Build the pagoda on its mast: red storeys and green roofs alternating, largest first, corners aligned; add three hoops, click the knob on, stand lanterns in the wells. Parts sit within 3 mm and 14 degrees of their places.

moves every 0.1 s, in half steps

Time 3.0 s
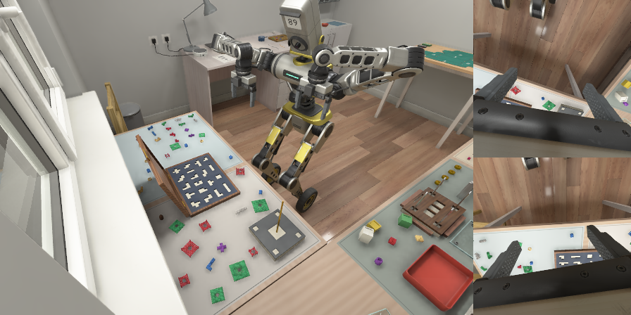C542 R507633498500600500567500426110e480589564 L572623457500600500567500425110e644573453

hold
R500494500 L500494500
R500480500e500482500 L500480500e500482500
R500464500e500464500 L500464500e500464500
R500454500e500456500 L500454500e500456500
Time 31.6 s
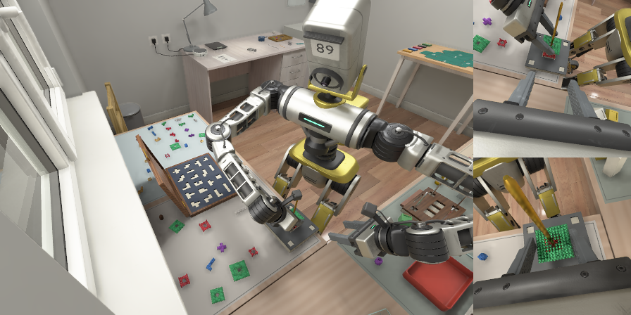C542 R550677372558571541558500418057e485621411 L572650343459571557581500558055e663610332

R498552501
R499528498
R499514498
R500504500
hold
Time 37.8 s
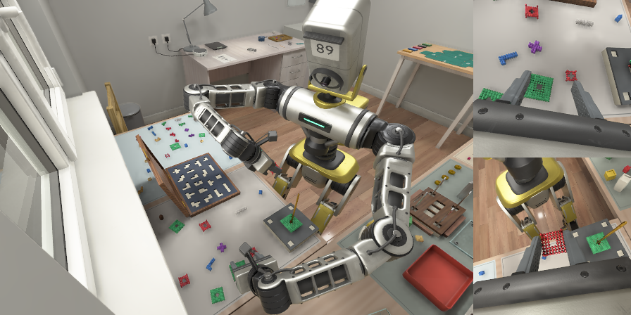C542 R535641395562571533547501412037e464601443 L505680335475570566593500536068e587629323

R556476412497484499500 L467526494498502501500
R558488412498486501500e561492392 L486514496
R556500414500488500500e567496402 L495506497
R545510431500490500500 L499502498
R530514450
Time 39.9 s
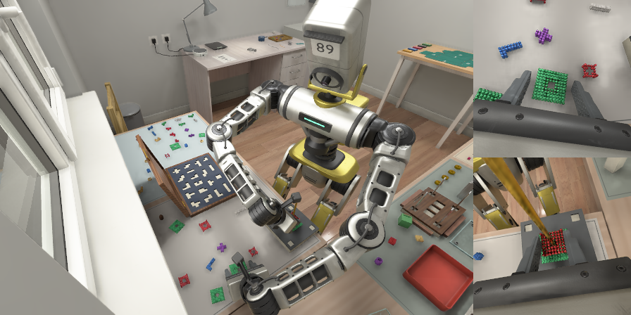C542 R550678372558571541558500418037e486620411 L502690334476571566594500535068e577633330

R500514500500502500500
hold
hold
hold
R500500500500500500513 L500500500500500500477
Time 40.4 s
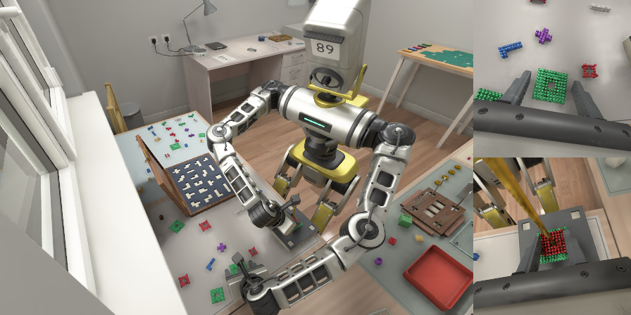C542 R550680372558571540557500418037e486622411 L502690334476571566594500535068e577633330

hold
hold
hold
R489488491
R467466477500498500500 L500500500502500499492
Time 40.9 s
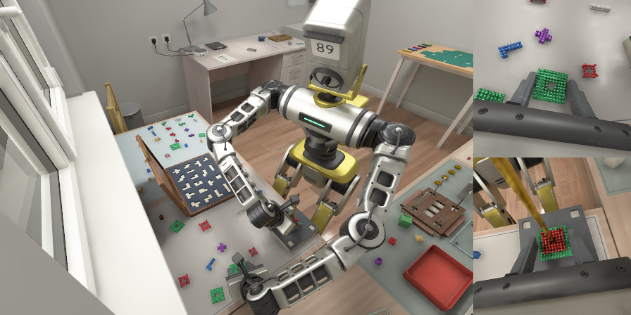C542 R548678370558571540557500418050e486621411 L502690334476571566594500535051e577633330

R443460487 L500486500
R423468521 L500460500500500500500
R411476550 L506432504498498501500
R411482563e439478570 L518414515500494500500
R412488565e446478572 L531408526502490499500
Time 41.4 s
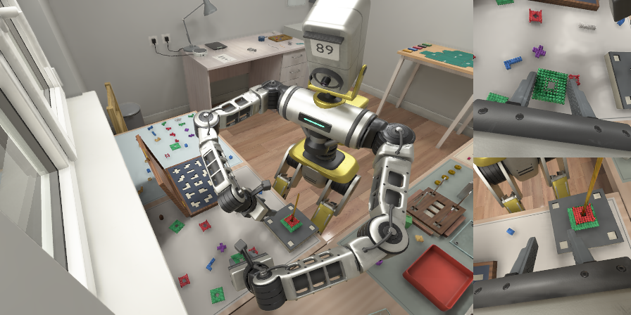C542 R526671380558571540558500418050e475615422 L505674336473571565593500538051e585628324

R415490568e453484574 L543412534502490499500
R415492570e458488579 L550416543501490502500
R415498570e465490579 L553420546501490502500
R417504567e472494570 L558426548502492499500e574464482
R421510561e481500563 L561430552502492499500
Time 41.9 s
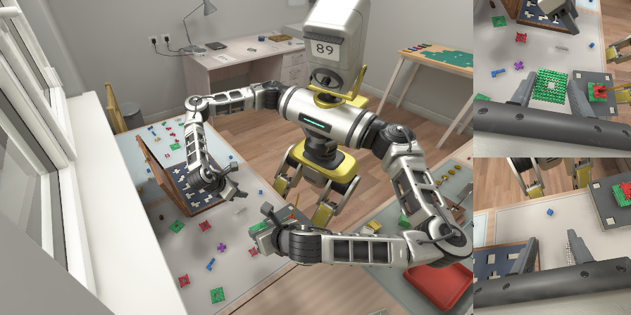C542 R503670398558571540558500418050e464612443 L519653348467571562588500547051e607619316

R438514550e487500551 L564434555502490499500
R460516532 L567442558500490500500
R478510516 L572454561500492500500
L575462562502492499500
L572478561502492499500
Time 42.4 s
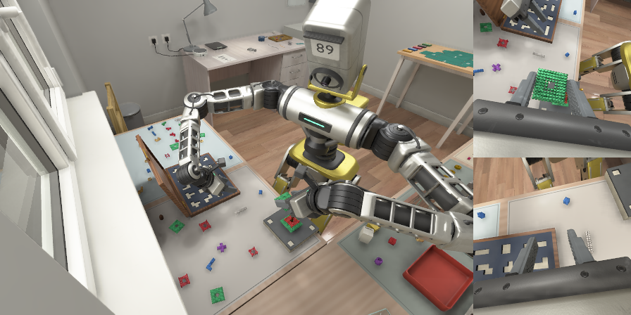C542 R495673404558571541558500418050e462613451 L538639364461571559583500555051e628612316

L564496555502494499500
R500500500 L549506541500496500500
L532508527
L517506513
L506502504502500499500
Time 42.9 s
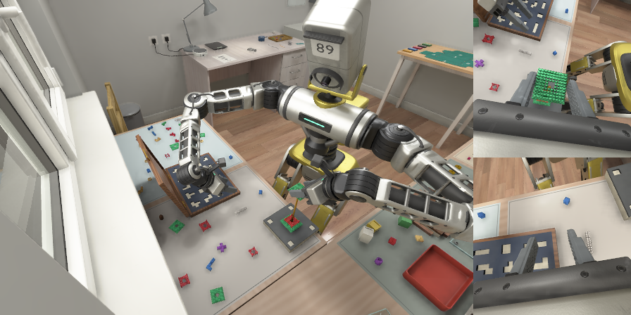C542 R495673404558571541558500418050e462613451 L548641372459571558582500558051e638611319

hold
hold
L499512498
L499526498
L499544498
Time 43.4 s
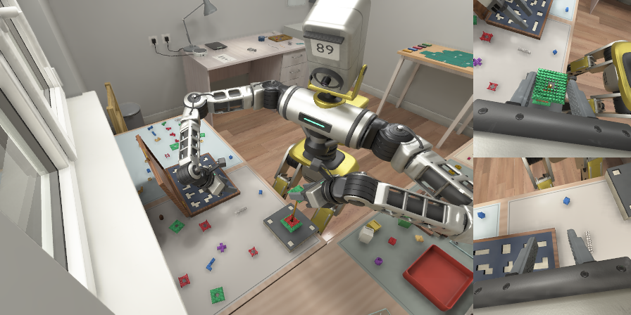C542 R495673404558571541558500418050e462613451 L548644372459570558582500558051e639612319

L500560500
L500578500e503522503
L500590500e499522503
L500596500
L500592500498500501500
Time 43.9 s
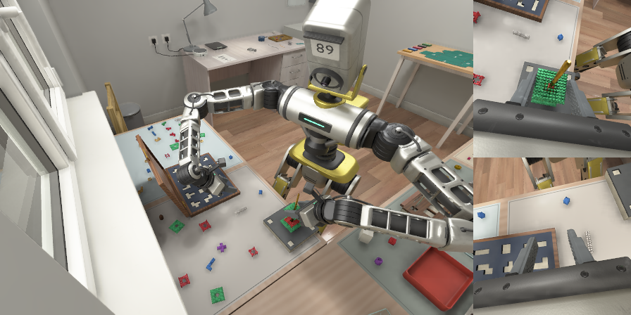C542 R495673404558571541558500418050e462613451 L548668372459570558582500558051e639619319

L502570499
L502548499
L500526500
L500512500
hold
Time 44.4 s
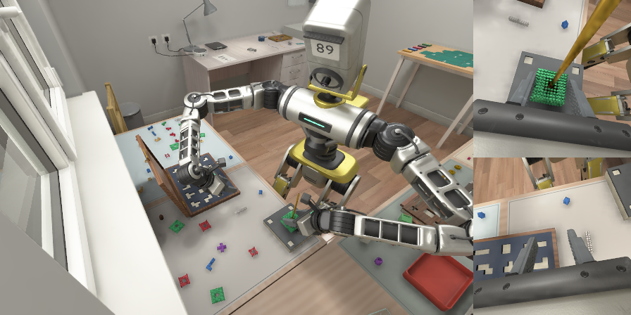C542 R495673404558571541558500418050e462613451 L548677372459571558582500558051e638624320

hold
L500500500
hold
L500500500500500500513
hold
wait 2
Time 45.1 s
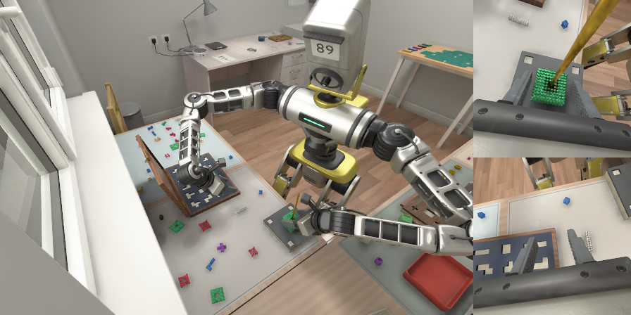C542 R495673404558571541558500418050e462613451 L548677372459571558582500558064e638624320

R499500503 L503498497
R489502512500504500500 L516482478
R477504526499512503500 L522468457
R461504548499522503500 L486472444500504500500
R446504566499530503500 L438486438500508500500
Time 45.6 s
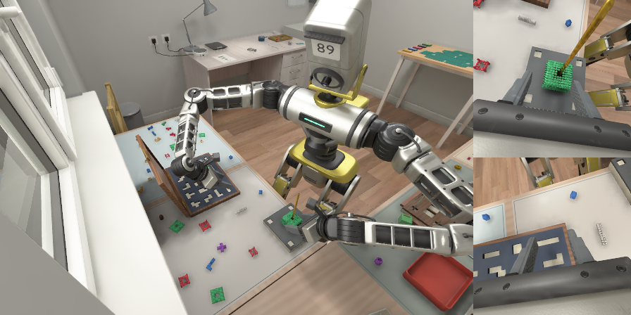C542 R488673412561572533547500412050e460612460 L547672362460571558583500556064e641621321

R437506571497534503500 L406500451500502500500e410512477
R438504568497536505500 L396510471500494500500
R442502567500536506500 L393514495500490500500
R445502564499538504500e519492584 L391516514500492500483
R446504562499538504500e523492577 L394518528
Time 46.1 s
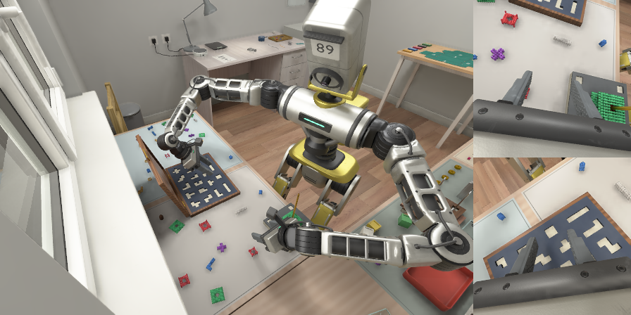C542 R472674431565575509514500401050e463611487 L519675359458570557581500559050e615626317

R446504562500536506500e525496570 L396516536
R448504561502536506500e527496565 L397516540498502501500
R448502559501536504513 L397516540498504501500
R447502557499536504500 L399516539
R449502557500538506500 L399516537500502500500
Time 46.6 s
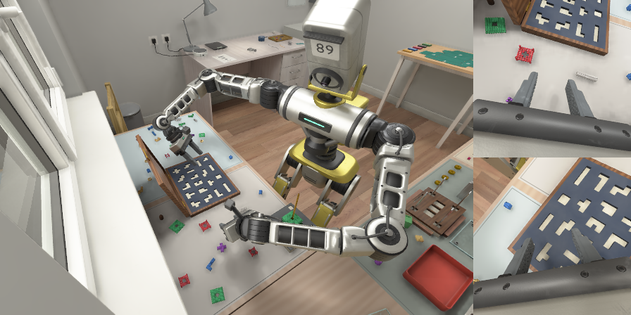C542 R457675447561578486478499402063e470610503 L490679369460571558582500557047e586630324

R450504558502538506500 L399516531
R448506559504536505500 L402514521
R447506557503536503500 L426512511
R448506559501538504500 L453510505
R448506559502538506500 L477504499
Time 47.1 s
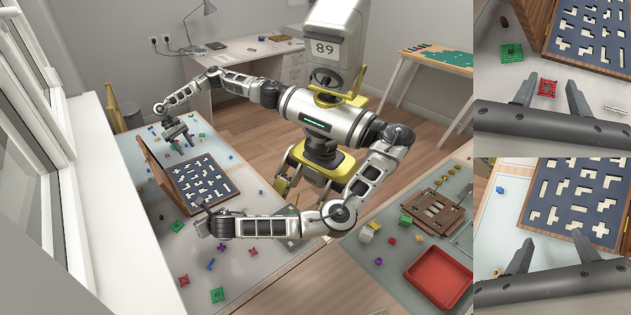C542 R443676463549581468445500416063e476610513 L471682373460571559582499557047e564632340

R446508560504536505500
R444510560506536504500
R443512563503536503500
R441518565503536503500 L500502500
R443522563506534504500
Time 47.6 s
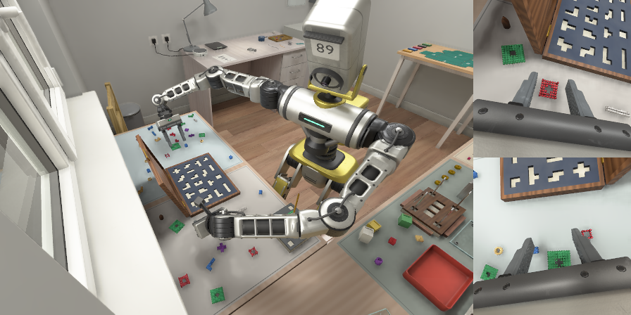C542 R427680481533584456420500440063e477611514 L470682373460571558582500557047e564632341

R455518550505526503500
R471514533503516501500
R486508515
hold
R500500500
hold
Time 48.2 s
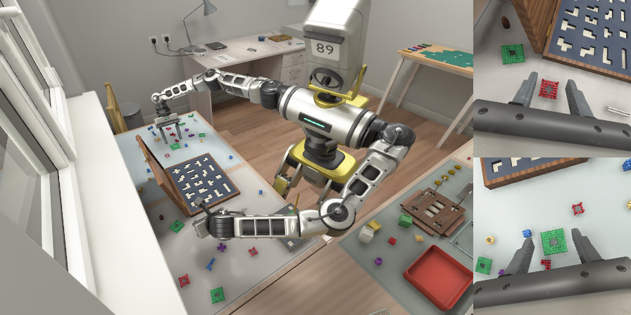C542 R422683487527585455414500449063e475612510 L470682373460571558582500557047e564632341

L500502500
R500500500 L500512500
L502524499
L502530499
L500530500
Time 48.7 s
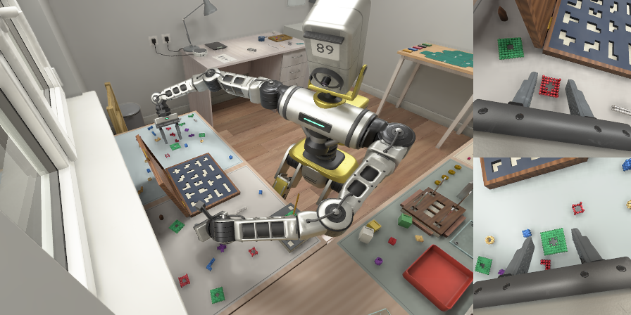C542 R422683487527585455414500449063e475612510 L471688373460571558582500557047e564634342

L498520501
L500510500
hold
hold
L500500500500502500477
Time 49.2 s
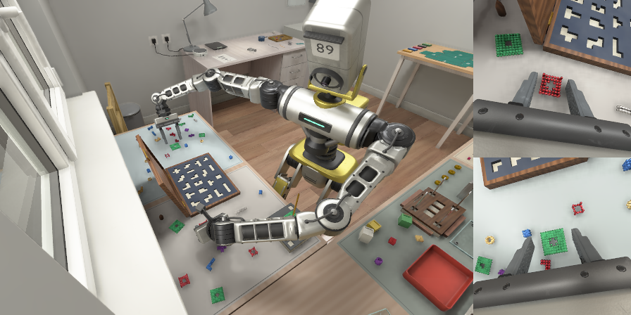C542 R422683487527585455414500448063e475612510 L471690373460571558582500557042e563635343

hold
L500500500500500500500
hold
L499496498500500500492
L500472500
L502444499
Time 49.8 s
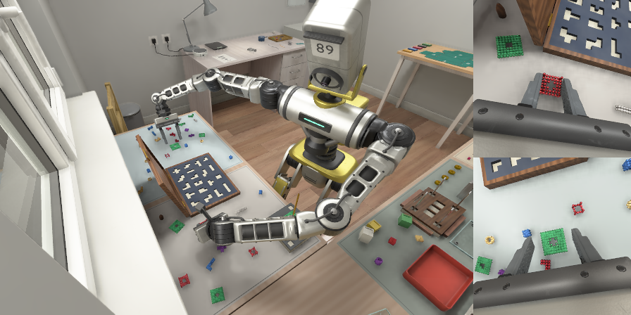C542 R422683487527585455414500448063e475612510 L471689373460571559583500556032e563634342

L519424500
L538416500
L556416499500500500500
L569418499
L580424499e568452444
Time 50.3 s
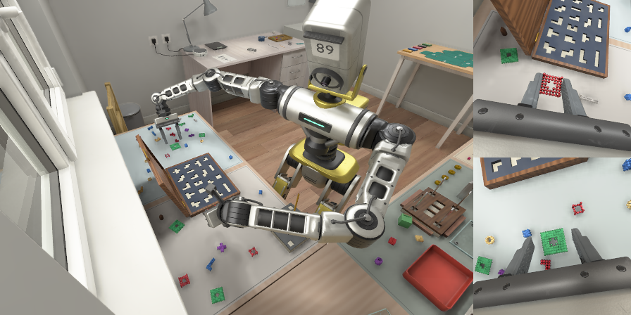C542 R422683487527585455414500448063e475612510 L482665373460571558582501557032e575624328

L584430500502500499500e572456451
L587434501
L590438500
L592442499500500500500
L596448498
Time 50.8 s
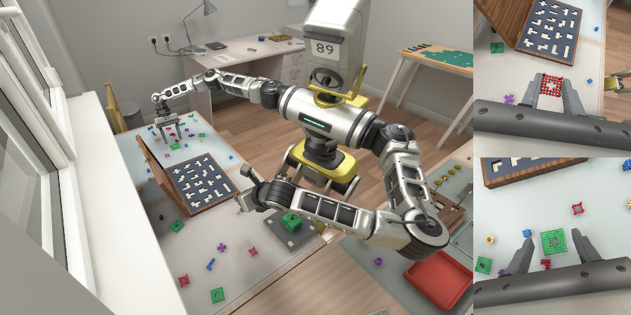C542 R422683487527585455414500448063e475612510 L506647373459571558582501558032e597613317

L598456498
L601462499
L605472499
L605482499
L594496499502500499500
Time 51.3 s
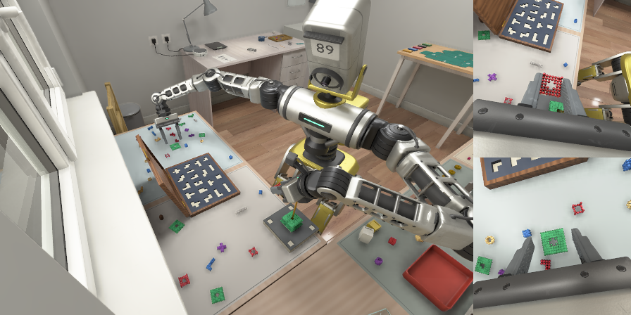C542 R422683487527585455414500448063e475612510 L535638373459571557582501558032e624610315

L580506499
L556508499
L533508498
L515506499
hold
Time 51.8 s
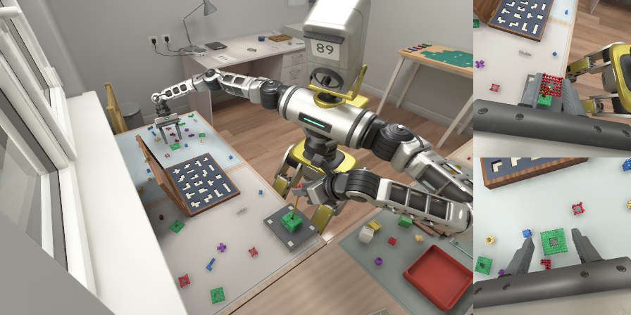C542 R422683487527585455414500448063e475612510 L548640372459570558582500558032e639611319

hold
hold
R502506499 L499510498
R506512498500502500500 L499524498
R504516499 L499542498e501504502
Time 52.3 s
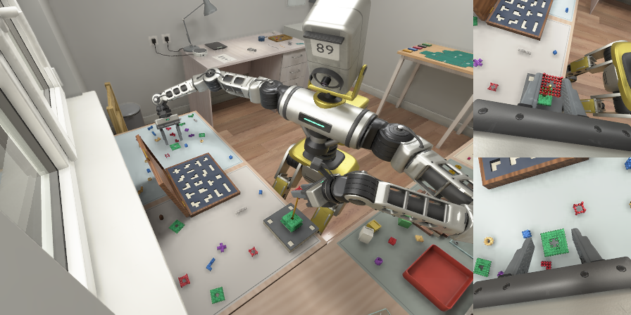C542 R422684487527585454414500449063e475612510 L548644372459570558582500558032e639612319

R501518502 L499558498e505512503
R500526500 L499574498e503524503
R500530500 L500586500
R500522500 L500592500
R500510500 L500588500
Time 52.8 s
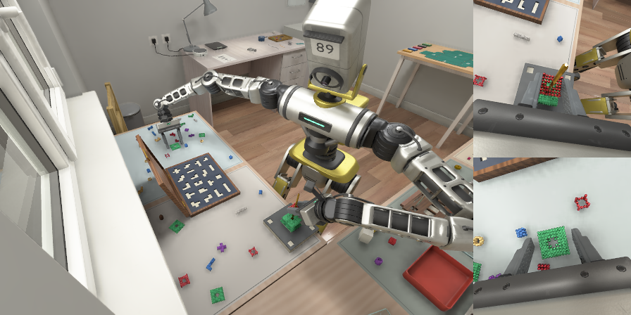C542 R422690487527585454414500449063e473614508 L548666372459570558582500558032e639618319

L502568499
L500544500
L500524500
L500512500
hold
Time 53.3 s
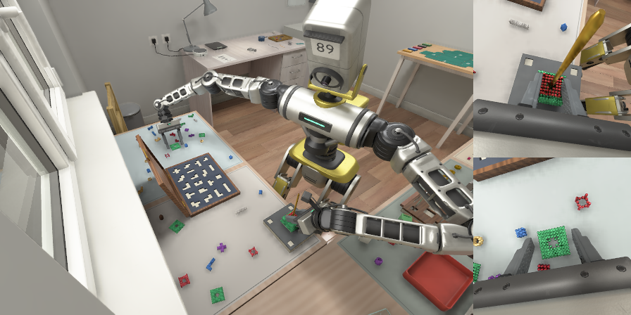C542 R422691487527585454414500449063e473614508 L548675372459570558582500558032e638622320

L500500500
hold
hold
R500500500500500500477 L500500500500500500513
hold
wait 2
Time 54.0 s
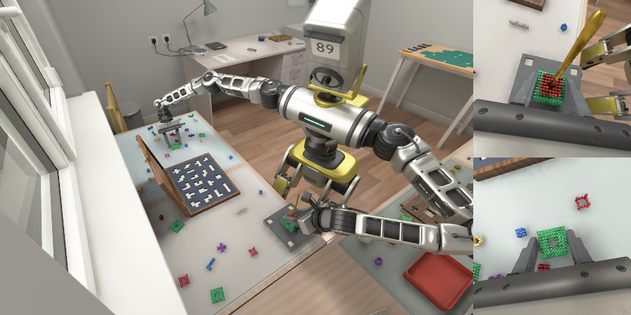C542 R422691487527585454414500449047e473614508 L548675372459570558582500558045e638622320

R500486500 L509488489
R500458500500500500492 L525468467
R513444487500498500500 L513462449500492500500
R533452466500496500500 L475476443501476502500
R550464446500494500500 L443492443503466501500
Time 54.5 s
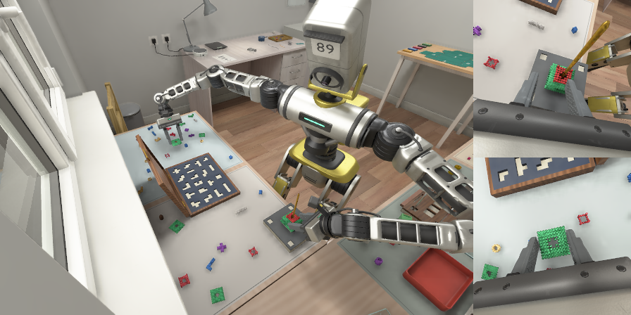C542 R427680482527585455415500448047e478610515 L547669361452570553574500567045e644619321

R564468431498494501500 L431500449503462501500
R572470424497496499500 L424502455503462503500
R576470423499496498500 L421504458501462504500
R576470423499496498500 L419506459501462502500e449502485
R574468423499496498500 L416506462501462504500
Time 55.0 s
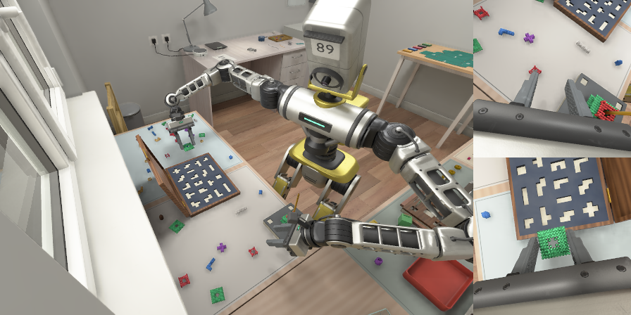C542 R447672461529585456417500444047e488607524 L525670349435568534546500589045e633621318

R574468423497496499500 L415506465501462504500
R575468425e507504508 L415508467501462502500
R575466425499498498500 L413508465499462504497
R575466425 L413510465499460504500
R575466427499498498500 L411512466499460504500
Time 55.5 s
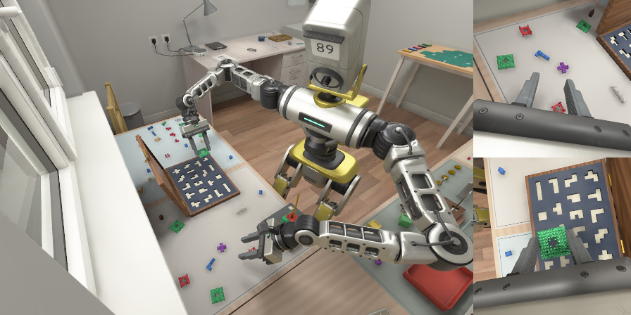C542 R467663441530585457418500443047e489607525 L502672339425565509512500599042e615626317

R573464428 L409512466499462504500
R573464428500498500500 L410514468499462503500
R575464427 L409516466499460503500
R576462429 L405518466499460504500e406530541
R576462429 L405522466499462504500e400522549
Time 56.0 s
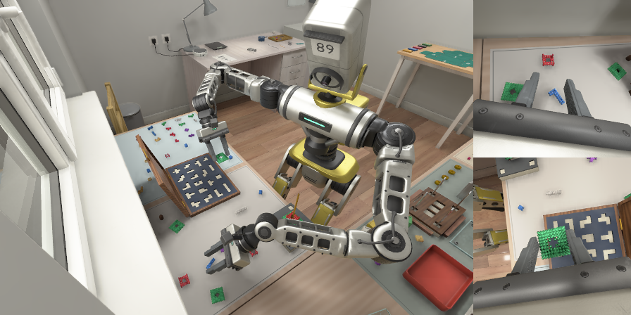C542 R488653421530585457419500442047e481608518 L476676330425563482476499597042e591636324

R576464429 L410522468497464503500
R576466431 L421526471498468501500
R576468431 L438522478499476503500
R578470430e450484397 L462516485499486503500
R580470430499502498500e455474386 L480512492498492501500
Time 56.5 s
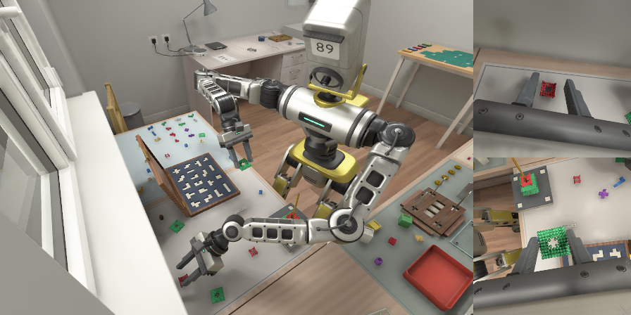C542 R510644402530585457419500442047e466607494 L459682323430562465455500589042e570639338

R581474432e465472379
R583478431e476474369
R583482431e491472364
R585488430e506472363
R585496432e520474367
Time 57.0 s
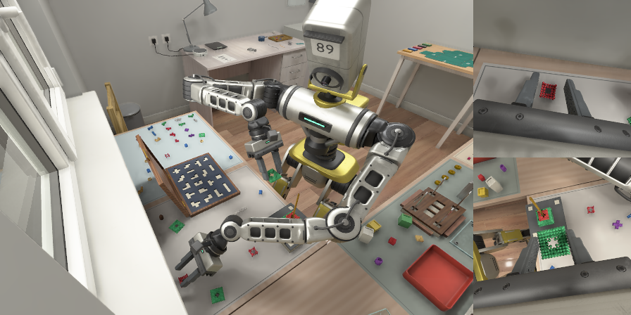C542 R533639383530585457418500442047e461599458 L459682323430561464454500589042e569639339

R584502435 L499500498
R579506439
R564508450
R541508466
R521506481
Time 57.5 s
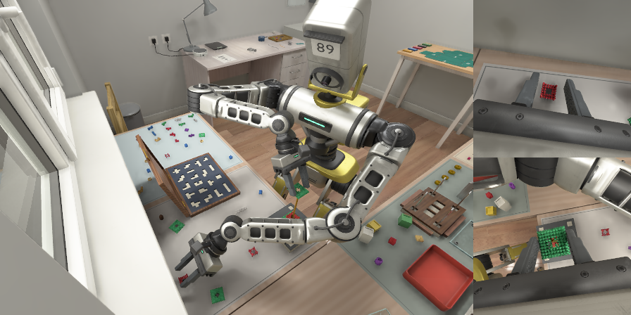C542 R550641370530585457418500442047e470595431 L459682323430561464454500589042e569639339

hold
hold
hold
hold
R500508500 L501512502
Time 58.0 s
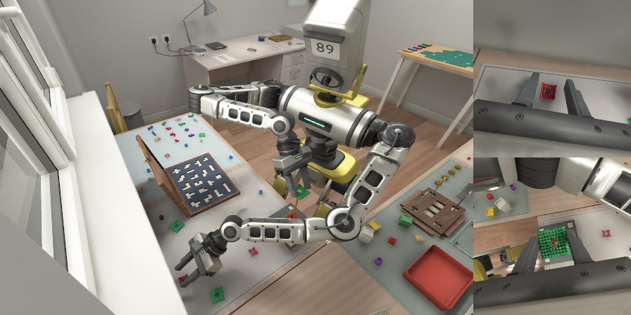C542 R550641369530585457418500442047e471596429 L459682323430561464454500589042e569639339

R501520502500502500500 L501526502500502500500
R501538502 L500532500
R500554500 L502528499
R500568500 L501520502
R500578500e497542497 L500510500
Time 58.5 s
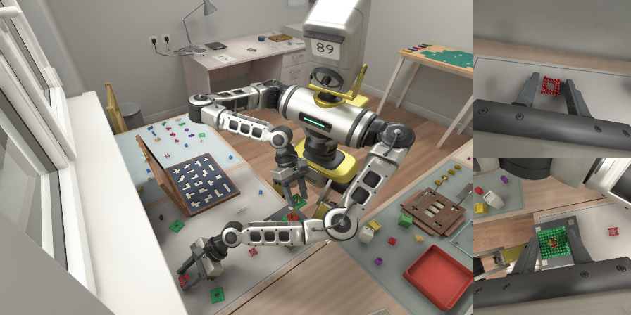C542 R550653369530585457418500443047e471603428 L459689323429561465455500589042e569642341

R500582500e499542496
R498578501 L500500500
R499560503
R500540500
R500522500
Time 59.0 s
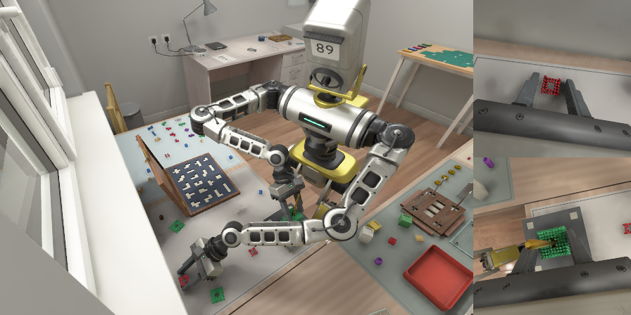C542 R550672369530585457418500443047e471614428 L459689323429561465455500589042e569642342

R500512500
hold
hold
hold
R498500501500500500513 L500500500500500500478
hold
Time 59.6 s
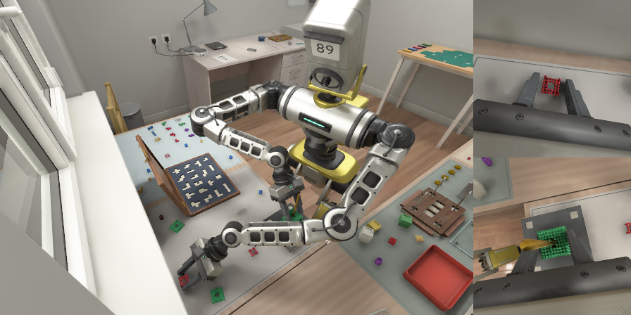C542 R550673369530585457418500443047e471615428 L459689323429561465455500589041e569642342

R500500500
hold
R494490513 L500486500500500500492
R478472535 L500458500
R452462545501498502500 L506438504500508500500
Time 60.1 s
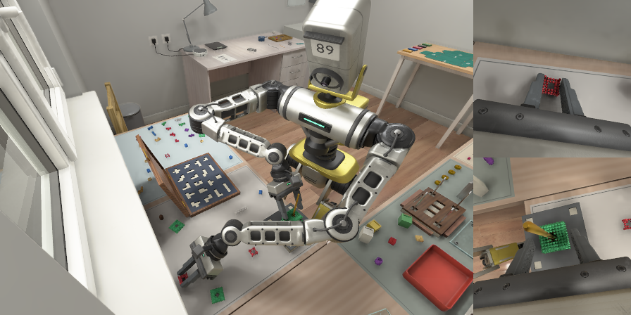C542 R548670373530585456418500443060e469613432 L459685323429561465455500589027e569641340

R421466541503500503500e461456588 L519436513500524500500
R403468532505502503500 L535440518500534500500
R399466526506502504500 L549444526500538500500
R401462524506500504500 L557450532502538499500
R401458524508500504500 L562450535502538499500
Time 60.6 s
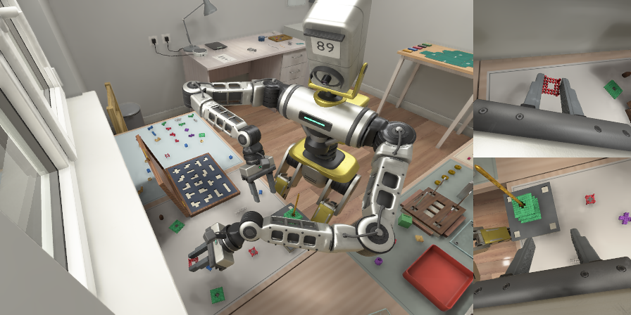C542 R523660382527587459418499443060e461603458 L469669329422561486483500598027e584632327

R400458522508502504500 L565452538500540500500
R400458522506502504500 L568454541500540500500
R402458521506502504500 L572456542499538498500e563462469
R402458521506500504500e507490548 L574456541500538500500
R400456522506500504470e508486537 L577458542502540499500
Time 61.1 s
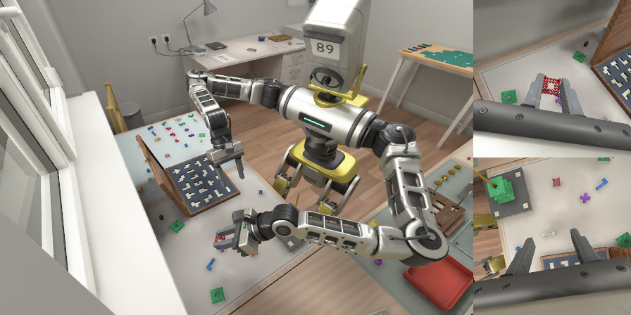C542 R495648388524590464417500445060e461600477 L489656340422562514518501598027e602623318

R399456520506502504500e507488527 L579458544502540499500
R401458520506502504500e505492522 L583462547500538500500
R401458520506502504500e504492511 L585464548500538500500
R402458521506502504500e502492506 L589464549502540499500
R400460522505502503500e501488497 L592466550502540499500
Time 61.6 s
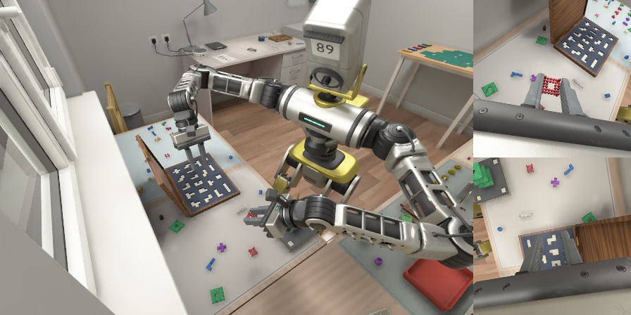C542 R467636394520593468416500446030e463597482 L512645353433561541552500585027e619619316

R399462520506502504500 L595470553500538500500
R399462520506502504500 L600476554499536498500
R399464520506502504500 L601482553501534497500
R397466521506502504500 L601490553502532499500
R401470520506502504500 L587498547502526499500
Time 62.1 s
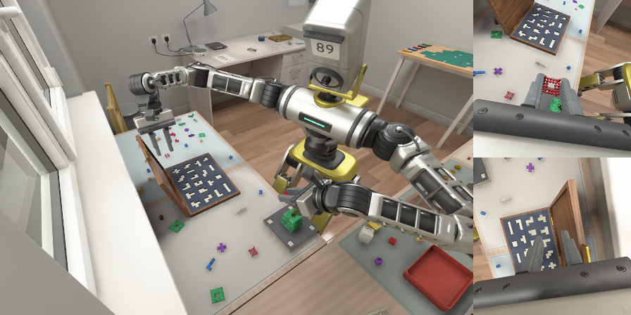C542 R442627399518594472415500447030e462593476 L536639366448562559575500566027e636617318

R411476516 L564502534500516500500
R428486513503500503500 L538504519500508500500
R452494509503500503500 L515502508502504499500
R474498504
R490500501
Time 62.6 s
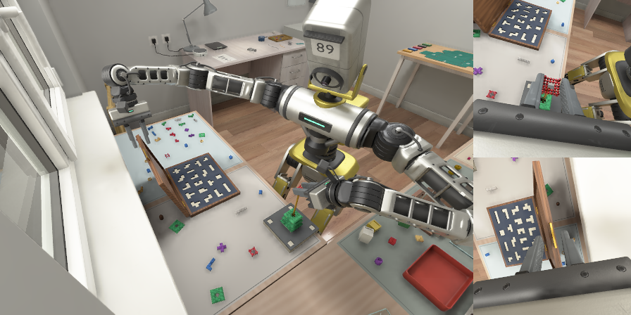C542 R423622403516595475415500447030e462591466 L548640372455561565582500558027e643617320

hold
hold
hold
L500510500
L500522500
